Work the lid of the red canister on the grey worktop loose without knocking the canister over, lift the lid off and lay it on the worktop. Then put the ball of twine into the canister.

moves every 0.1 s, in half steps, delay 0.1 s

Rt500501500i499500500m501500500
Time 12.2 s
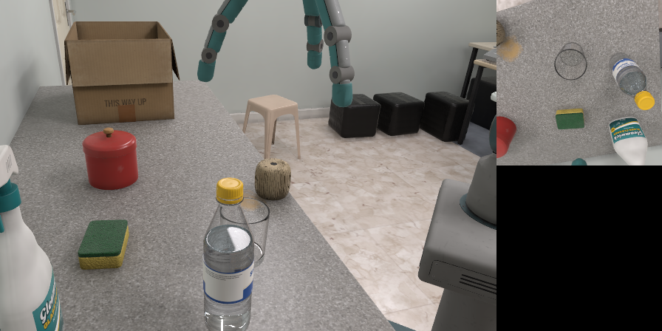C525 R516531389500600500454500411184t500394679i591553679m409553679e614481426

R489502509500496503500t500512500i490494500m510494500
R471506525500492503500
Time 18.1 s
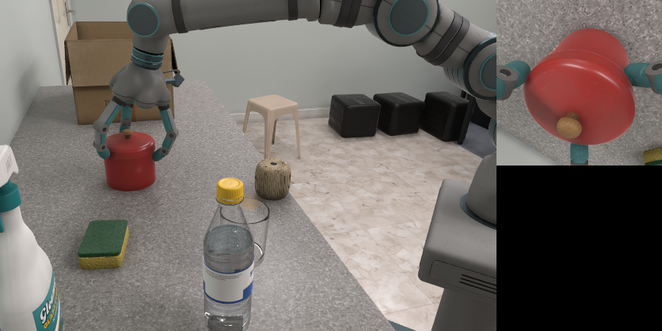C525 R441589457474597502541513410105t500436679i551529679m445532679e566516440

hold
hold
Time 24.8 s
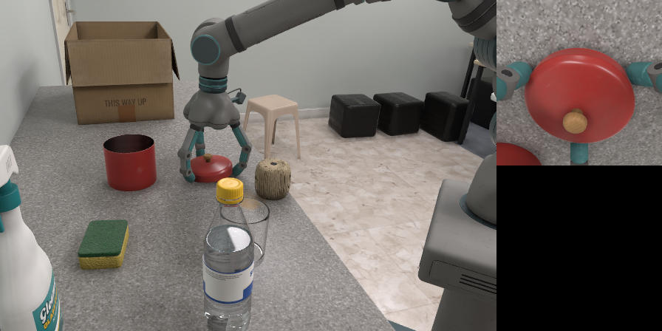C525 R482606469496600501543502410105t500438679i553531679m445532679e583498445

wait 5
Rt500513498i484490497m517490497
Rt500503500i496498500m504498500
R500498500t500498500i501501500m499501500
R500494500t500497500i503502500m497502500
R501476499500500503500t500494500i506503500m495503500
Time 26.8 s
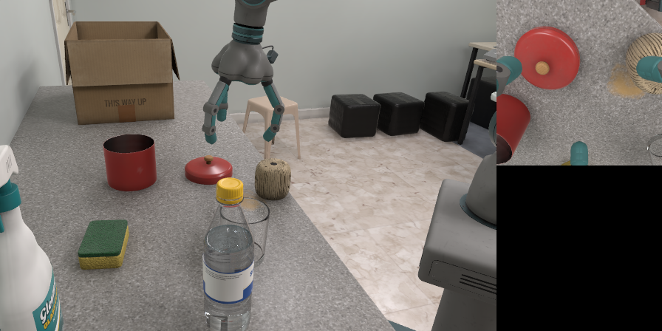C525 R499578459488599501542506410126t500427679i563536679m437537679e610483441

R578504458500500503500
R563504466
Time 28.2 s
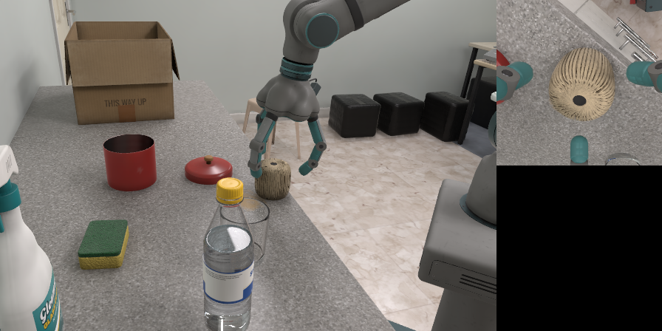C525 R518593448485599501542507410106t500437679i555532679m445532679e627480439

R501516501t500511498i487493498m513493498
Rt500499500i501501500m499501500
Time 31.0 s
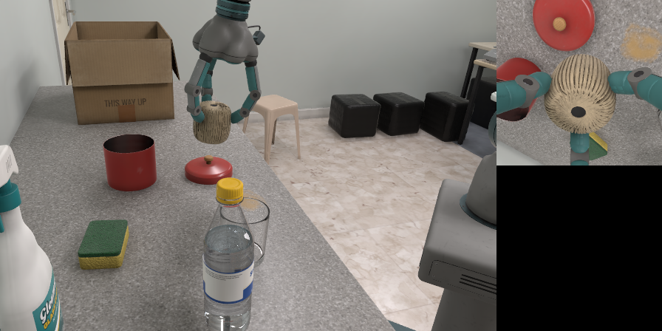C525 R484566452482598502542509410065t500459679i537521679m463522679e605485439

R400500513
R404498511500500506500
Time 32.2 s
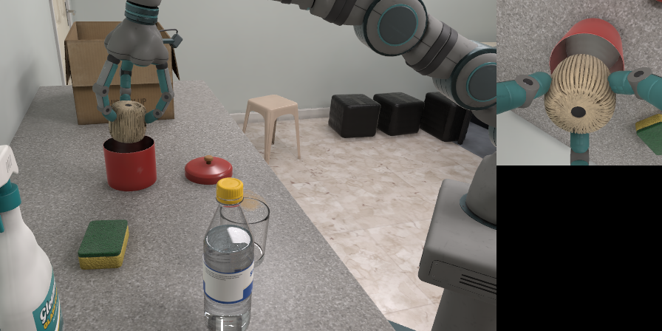C525 R442570457478598502542511410065t500459679i537521679m463522679e562520440

hold
R499518501500500497500
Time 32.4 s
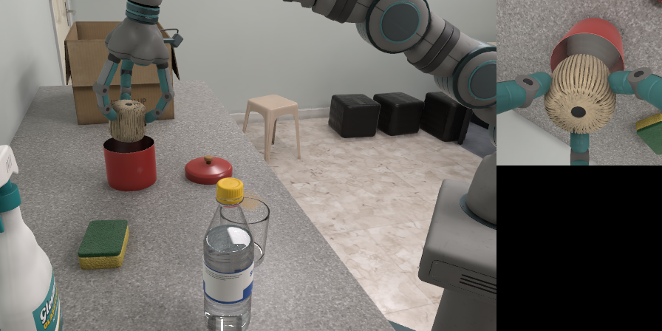C525 R442569457478598502542512410065t500459679i537521679m463522679e563519440

R496538502498500493500
R496548502497500492500i486494495m512491495
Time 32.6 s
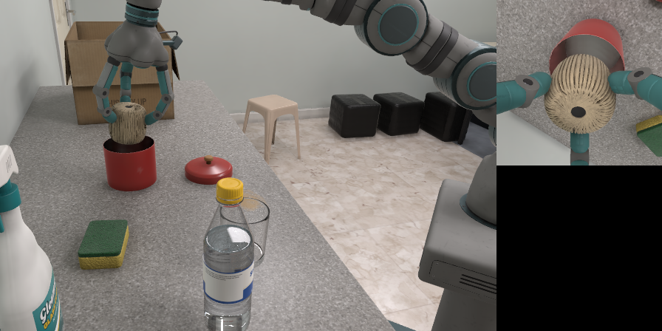C525 R442571457479598502542511410065t500459679i537521679m463522679e562520440

R497540500498500493500
R499532501500500494500
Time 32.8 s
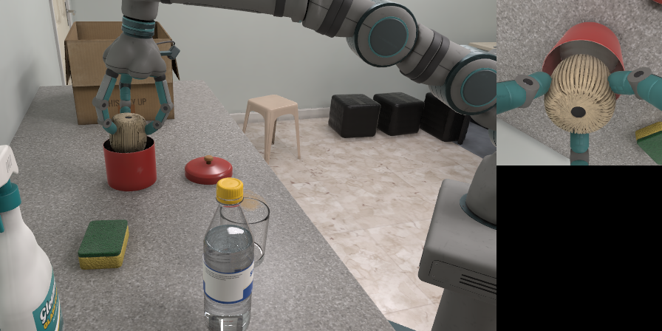C525 R442577457483598501542508410064t500459679i536521678m463522679e559525440

R499524501501500496500
R499512501500500497500
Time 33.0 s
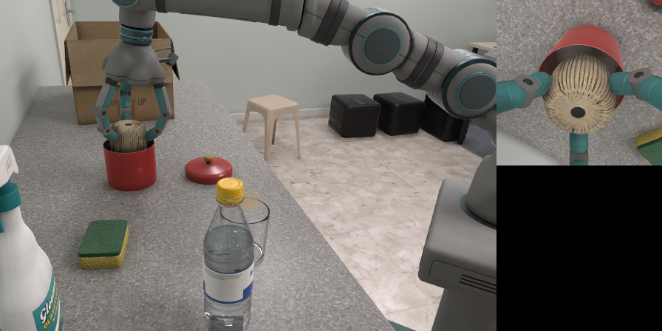C525 R442581457485599501542508410065t500459679i536522678m462521679e557528440

hold
hold
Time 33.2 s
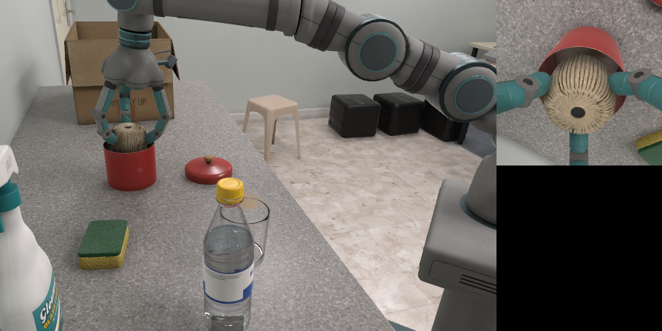C525 R441582457486599501542507410065t500459679i536522678m462521679e556531440

Ri488493496m514493495
hold
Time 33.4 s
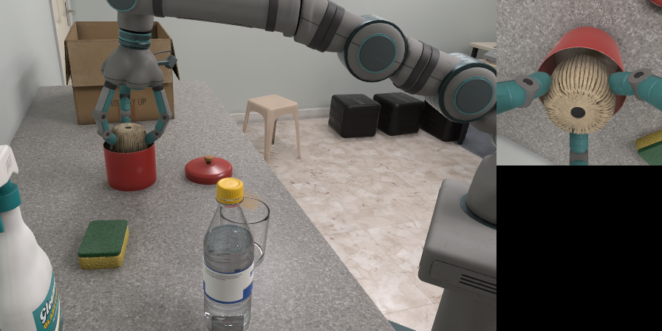C525 R441582457486599501542507410065t500459679i536522678m462521679e556531440

hold
Rt500505498i494497498m507496498
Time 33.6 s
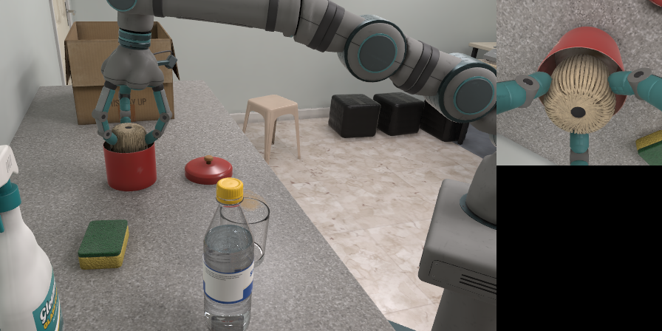C525 R441582457486599501542507410065t500459679i536521678m463522679e556531440

Rt500499500i499500500m500499500
Rt500498500i501501500m498501500
Rt500496500i503502500m496502500
Rt500493500i505503500m495503500
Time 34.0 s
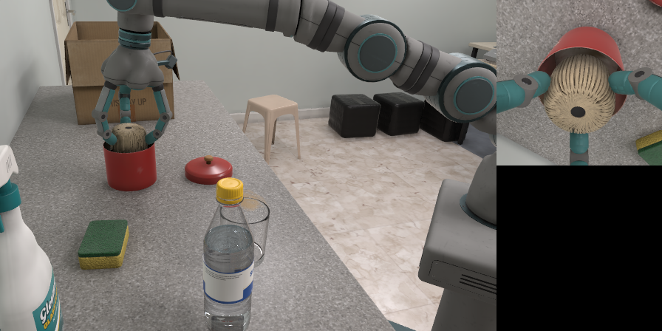C525 R441582457486599501542507410068t500457679i537522679m461522679e556531440

Rm497502500
hold
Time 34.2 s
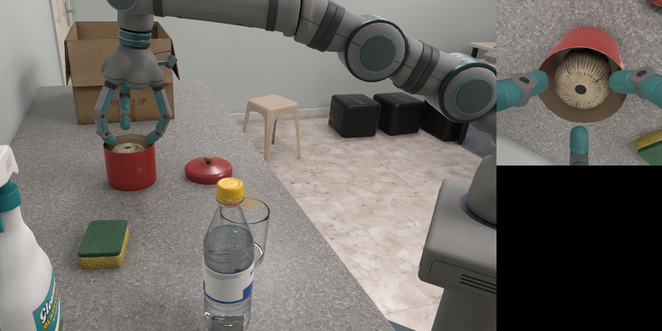C525 R441582457486599501542507410073t500454679i539523679m459524679e556531440

Rt500499500
R500490500501500501500i501500500
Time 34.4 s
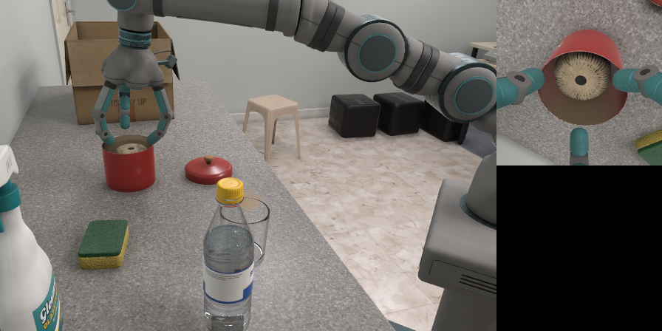C525 R441582457486599501542507410079t500450679i542525679m457525679e556531440

R500470500502500504500
R511448500500500503500
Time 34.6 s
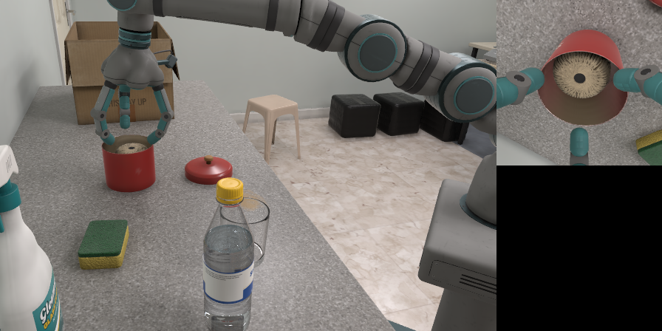C525 R441581457485599501542508410079t500450679i542525679m457525679e556531440

R530432498500500497500
R548430496498500490500
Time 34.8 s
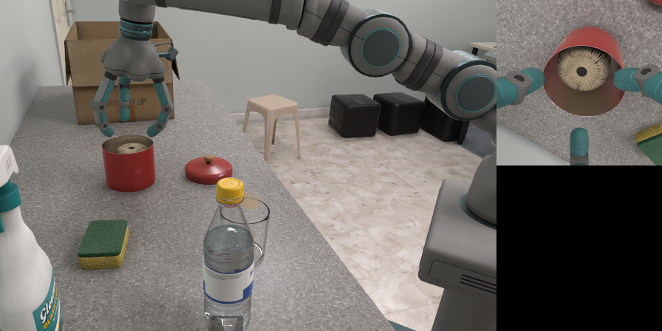C525 R442576457484599502542508410079t500450679i542525679m457525679e557528440

R566438494498500484500
R572454494498500482500
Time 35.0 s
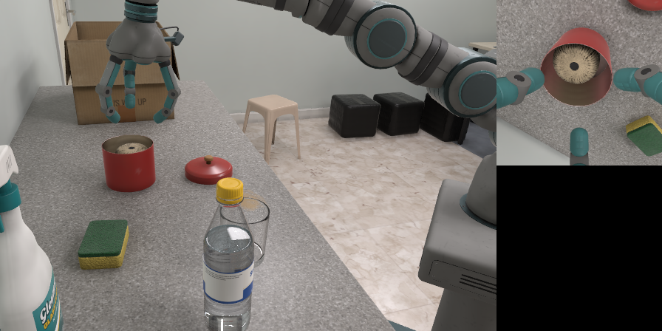C525 R447568456487599501542507410079t500450679i542525679m457525679e559524440

R566466494500500486500
R562476495498500490500
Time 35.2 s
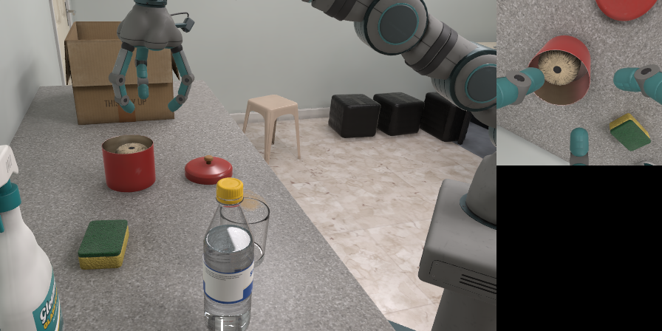C525 R453564456492600501543504410079t500450679i543525679m457525679e563518440

R559476495498500493500
R554480496501500493500
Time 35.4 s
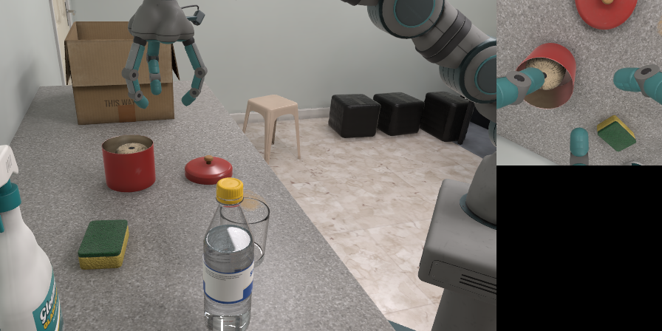C525 R462560455497600500543502410079t500450679i543525679m457525679e568511440

R539488496500500494500
R518494498
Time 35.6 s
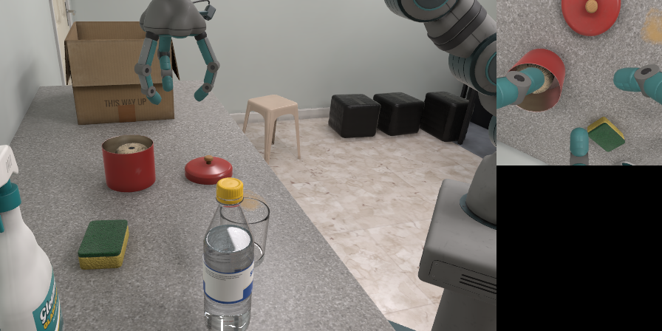C525 R468558455499600500543501410079t500450679i543525679m457525679e574505439

hold
hold
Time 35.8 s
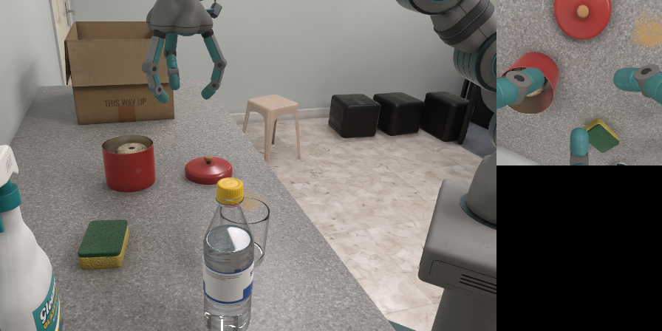C525 R470557454500600500543500410079t500450679i543525679m457525679e575503439

hold
hold
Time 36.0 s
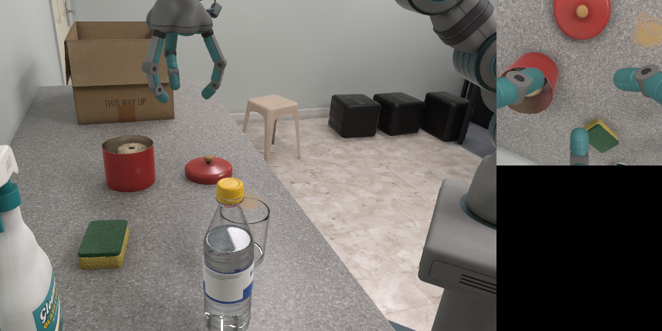C525 R470557454500600500543500410079t500450679i543525679m457525679e575503439

hold
hold
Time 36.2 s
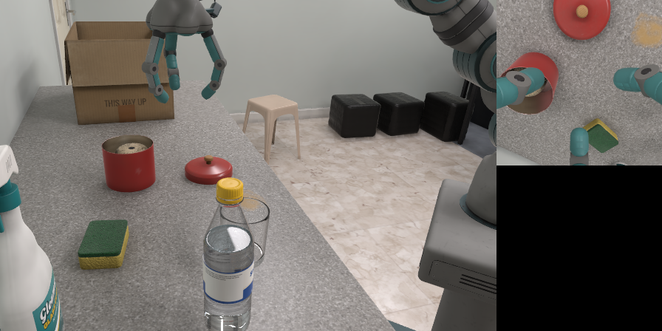C525 R470557454500600500543500410079t500450679i543525679m457525679e575503439

hold
hold
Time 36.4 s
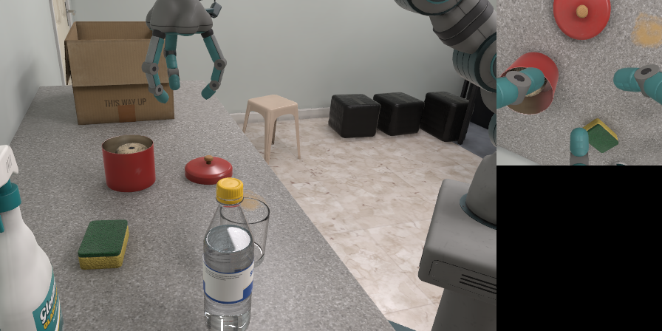C525 R470557454500600500543500410079t500450679i543525679m457525679e575503439

hold
hold
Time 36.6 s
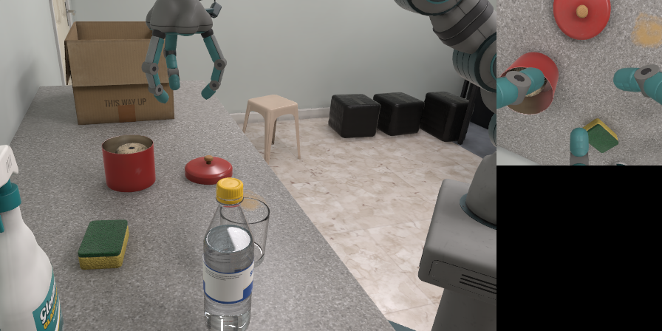C525 R470557454500600500543500410079t500450679i543525679m457525679e575503439

done
